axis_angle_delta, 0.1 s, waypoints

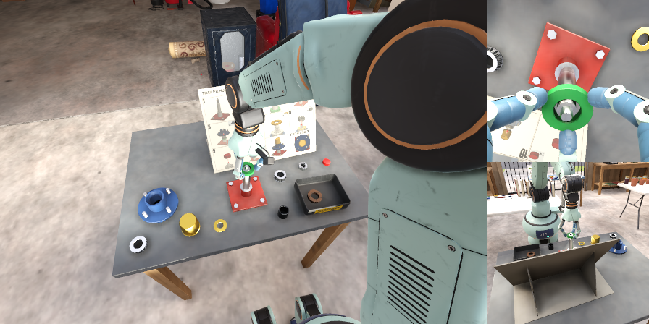R 433 95 151, 0 0 -100, 14 99 0, 43, tips 0 -30 146, 25 15 146, -25 14 146. Base. Camera 50 193 650, 62 -15 -77, -23 -97 0

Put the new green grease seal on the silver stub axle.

position: 0.0 0.0 -1.8; rotation: 0.06 -0.11 -0.99 0.9; gripper: 2.8; thumb: 0.0 1.4 -0.4; index: -1.6 -1.1 -0.7; middle: 1.5 -0.9 -0.6
base: 0.0 0.0 0.0
